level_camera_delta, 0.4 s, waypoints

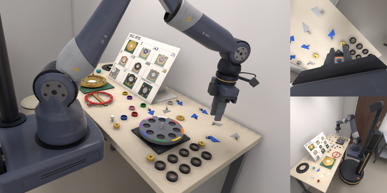R 278 343 624, -1 100 -1, 9 0 -100, 27. Base. Camera 468, 4 43 90, 100 -9 0

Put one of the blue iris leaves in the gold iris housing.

R524569531500516500495 B500500500
